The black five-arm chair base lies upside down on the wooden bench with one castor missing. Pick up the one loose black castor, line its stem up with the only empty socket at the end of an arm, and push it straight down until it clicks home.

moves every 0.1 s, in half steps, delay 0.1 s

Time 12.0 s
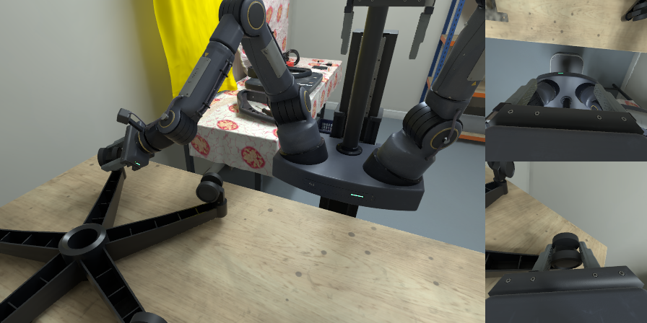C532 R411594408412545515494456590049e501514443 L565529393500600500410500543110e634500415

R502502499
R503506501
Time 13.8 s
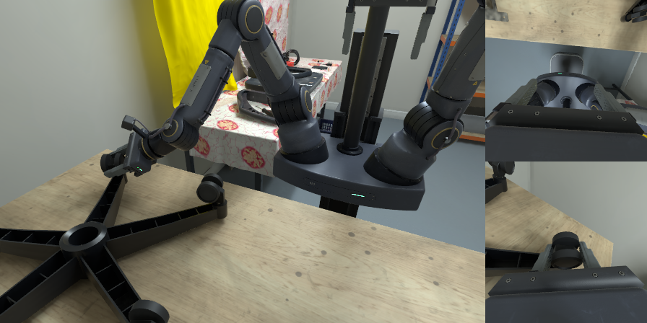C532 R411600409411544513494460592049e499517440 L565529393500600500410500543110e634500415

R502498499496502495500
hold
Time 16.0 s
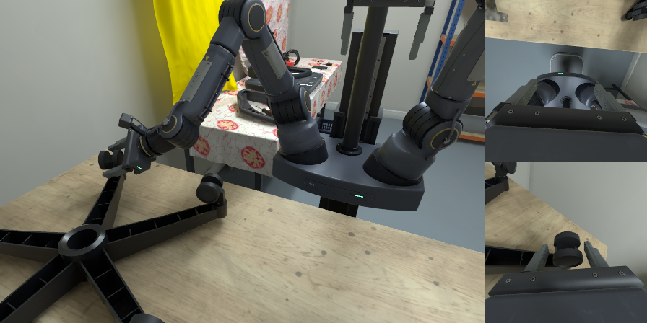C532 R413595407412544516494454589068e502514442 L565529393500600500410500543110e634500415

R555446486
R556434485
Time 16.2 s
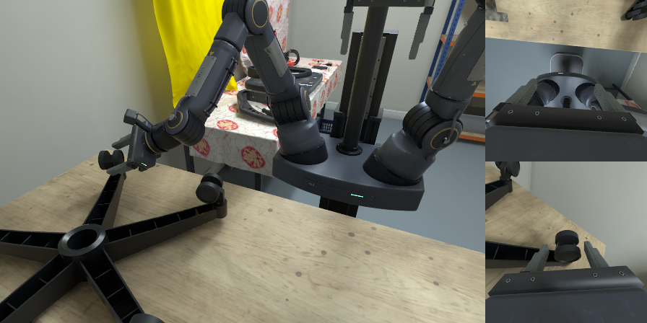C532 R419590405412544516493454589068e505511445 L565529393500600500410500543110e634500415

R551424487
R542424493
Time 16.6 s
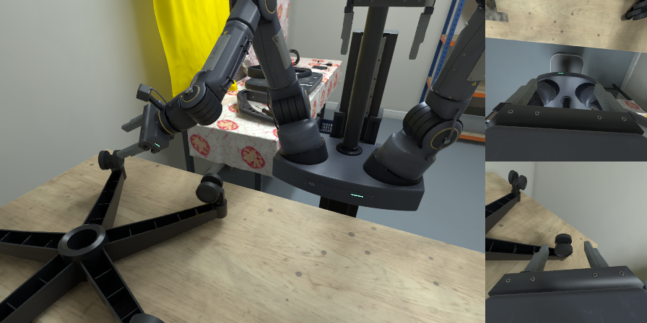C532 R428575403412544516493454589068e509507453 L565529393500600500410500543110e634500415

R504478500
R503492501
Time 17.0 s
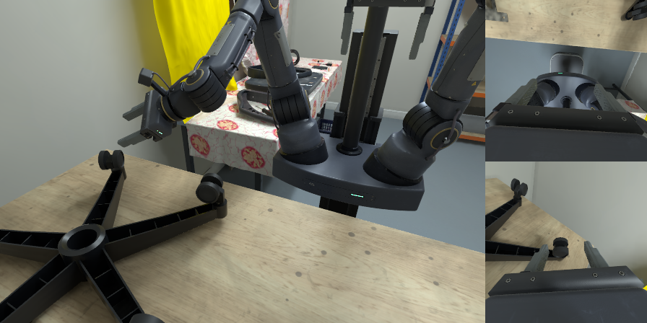C532 R429571402412544517494454589068e510506455 L565529393500600500410500543110e634500415

hold
hold
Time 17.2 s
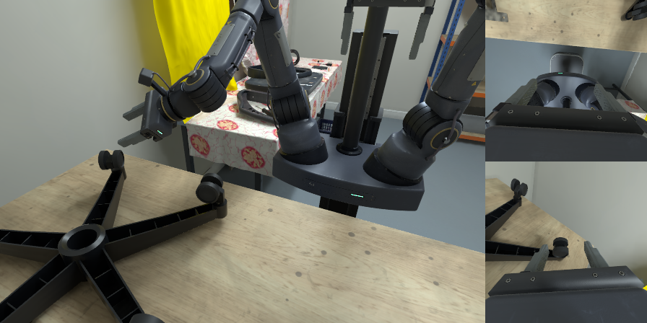C532 R429571402412544517494454589068e510506455 L565529393500600500410500543110e634500415

hold
hold
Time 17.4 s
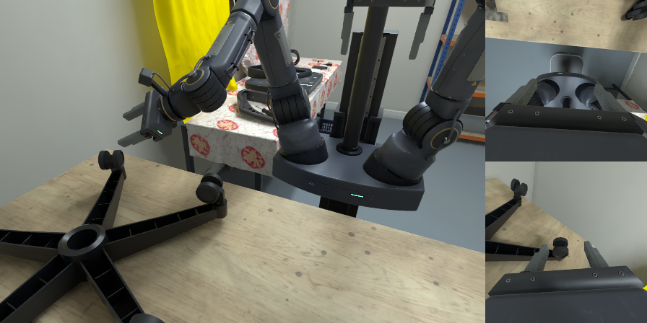C532 R429571402412544517494454589068e510506454 L565529393500600500410500543110e634500415

hold
hold
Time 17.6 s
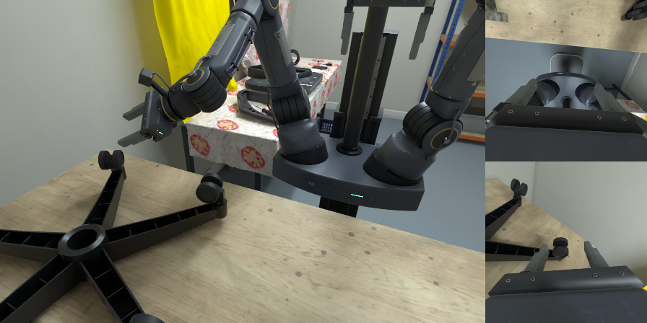C532 R429571402412544517494454589068e510506454 L565529393500600500410500543110e634500415

done
